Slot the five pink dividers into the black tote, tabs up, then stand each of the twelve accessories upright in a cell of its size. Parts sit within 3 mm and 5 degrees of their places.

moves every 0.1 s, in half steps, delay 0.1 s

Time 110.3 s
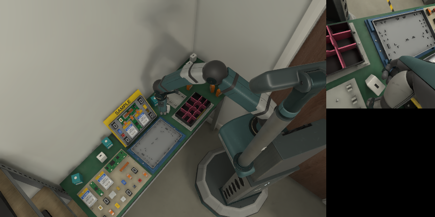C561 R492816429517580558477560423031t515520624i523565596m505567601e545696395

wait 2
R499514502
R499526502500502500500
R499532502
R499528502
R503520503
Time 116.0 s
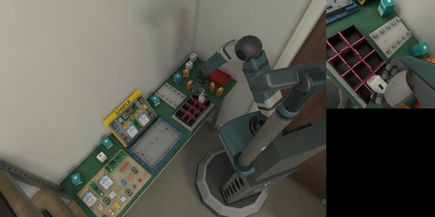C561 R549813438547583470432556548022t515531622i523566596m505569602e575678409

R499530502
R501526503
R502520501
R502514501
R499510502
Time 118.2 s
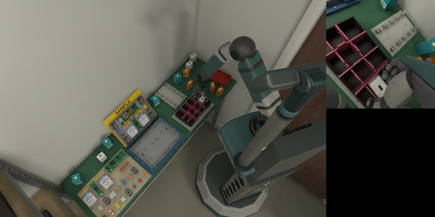C561 R548818439546583469432556548036t516517624i523566596m505570602e573680411

R493468538497548501500t499499501
R493482557497576501500t499498500
R492494571497596503500
R492500576497604503500t500499500
R492500576497604503500
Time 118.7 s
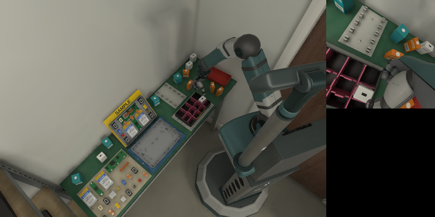C561 R545813451519583447470556577038t515514624i523566596m505570602e577682416

R493500574497602503500
R494500572497600503500
R492502571497600501500
R490500571497598501500
R489500568497598501500
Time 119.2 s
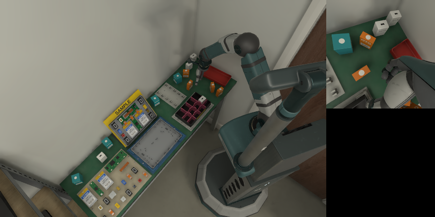C561 R541813470467581451541559569038t515514625i523566596m505570602e579688423

R488500566499596502500
R486500565499594502500
R486500565497594501500
R486500565497592501500
R483502566498592499500
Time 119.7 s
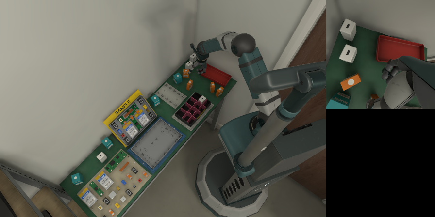C561 R536813489440580491578561513038t515514625i523566596m505570602e577695429

R481502565498592499500
R479500565500590500500
R479502560500584500500
R481504553500574500500
R487512538500552500500
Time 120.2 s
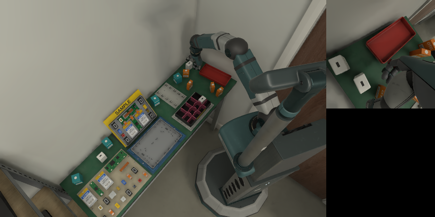C561 R532813507451580535565560453038t515514625i523566596m505570602e573708434

R493516521500530500500
hold
hold
hold
R502500501
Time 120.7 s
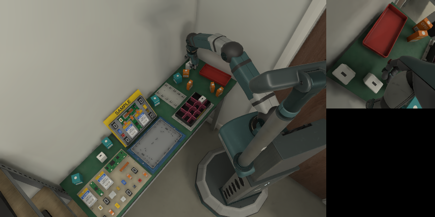C561 R531815511459580544554560441038t515514625i523566596m505570602e572712436

hold
R501500503
hold
hold
hold
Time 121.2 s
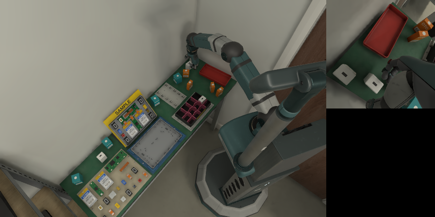C561 R531815512459580544555560441038t515514625i523566596m505570602e572713436

R500514500
R502528501
R502534501
R500530500
R497522503
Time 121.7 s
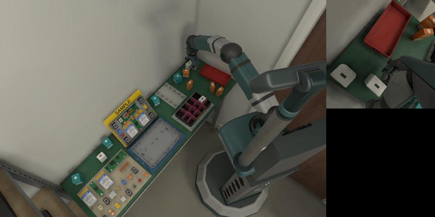C561 R531821512459580544555560441038t515514625i523566596m505570602e571716437

R496514505
hold
hold
R500500500
hold
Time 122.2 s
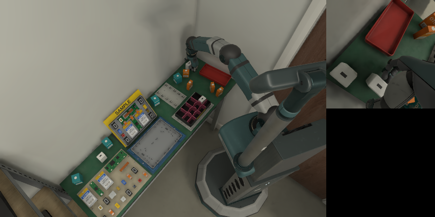C561 R530823513459580544555560441038t515514625i523566596m505570602e571719438

Rt499506500
Rt497504500
Rt498509499
Rt499509499
Rt501509499
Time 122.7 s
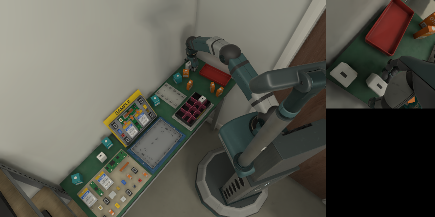C561 R530823513459580544555560441030t513523624i523566596m505570602e571719438

Rt501509498
Rt501509498
Rt501509498
Rt501509497
hold
Rt502508498m500499500
hold
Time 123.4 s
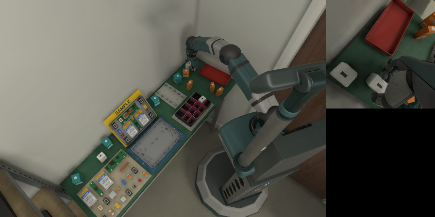C561 R530823513459580544555560441022t514531622i523566596m505570602e571719438

hold
Rt502507498
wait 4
R500498500
R500496500
R500492500
R500484500
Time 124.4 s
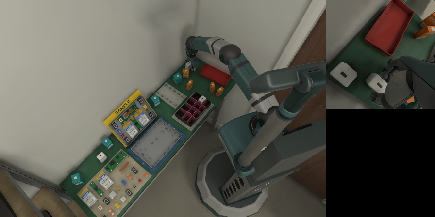C561 R530823513459580544555560441021t515532622i523566596m505571602e571718437

R500474500
R501448496500498500500t499506498
R501424490500490500500t498506498
R506418472500468500500
R510430453500446500500t498506498
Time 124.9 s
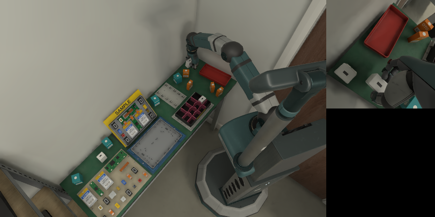C561 R530810511457580542557560445021t515532622i523566596m505571602e573707434

R515458433500424500500
R516482423500412500500
R516496419500406500500
R514500418498406499500
R512500417498404499500
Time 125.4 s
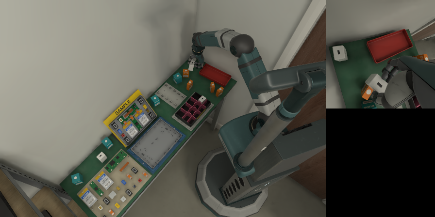C561 R534803491440580503580560497021t514533622i523566596m505572602e578690424

R511500419498404499500
R510500419500402500500
R508500418500400500500
R506498415500398500500
R505498415498396499500
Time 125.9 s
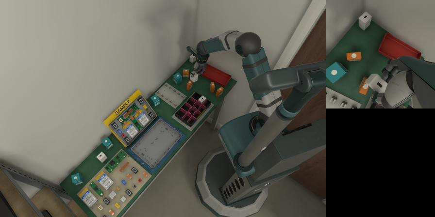C561 R537803468460580456553560560021t514533622i523566596m505572602e579681416

R505498415498394499500
R503500412500392500500
R502500410500390500500
R503500408498390499500
R503500412498394499500
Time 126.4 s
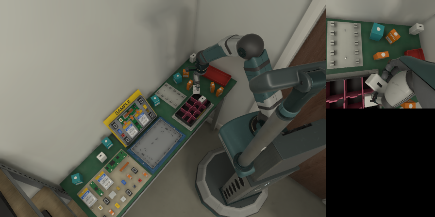C561 R540803444514580442481560578021t514533622i523566596m505572602e577676407

R505502421500404500500
R505510444500432500500
R502514471500462500500
R501512490
R501504498498496499500
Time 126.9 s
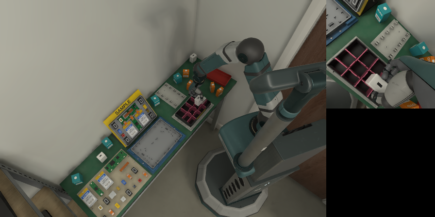C561 R542805430546580461439560552021t514533622i523566596m505572602e575674402

hold
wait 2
R500500500
R498500499
hold
hold
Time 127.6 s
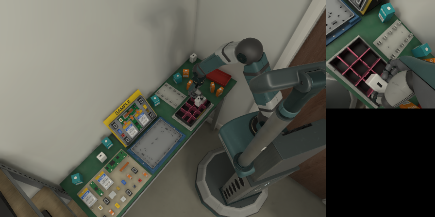C561 R542805430546580461439561552021t514533622i523566596m505572602e574674402

R501500498
hold
hold
R498500499504500506500
R496504499509498510500
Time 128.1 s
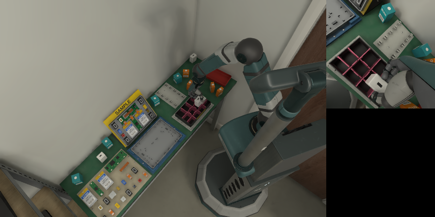C561 R542805430545581462439559552021t514533622i523566596m505572602e575674402

R497512497
R499518497503500503500
R500522500
R500520500
R502520501
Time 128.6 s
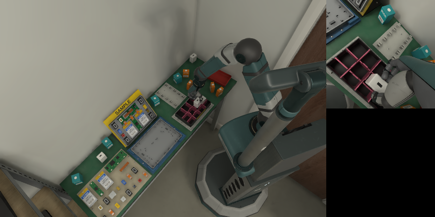C561 R541810429542583465436555554021t514533622i523566596m505572602e573675403

R500520500
R500524500
R500528500
R502530501
R502526501
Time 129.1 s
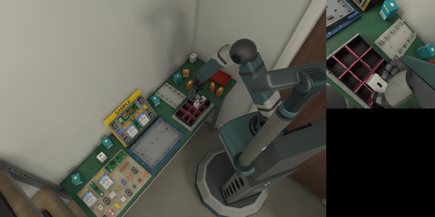C561 R541816429543583465436555554021t514533622i523566596m505572602e570679406

R500520500
R498514499
R500510500
R500506500
R500504500
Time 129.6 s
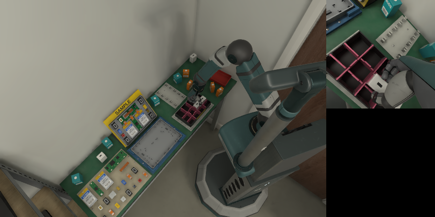C561 R541820429542583465436555554021t514533622i523566596m505571602e568682408

R500502500
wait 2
Rt503493501m500499500
Rt503492501
Rt503492501
Rt501493501m500501500
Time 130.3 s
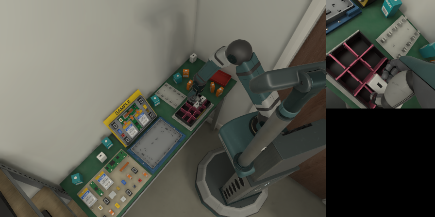C561 R541820430542583465436555554026t516527623i523566596m505571601e568682408

Rt499496500
Rt499499500
hold
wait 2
R499482504
R499466510500496500500
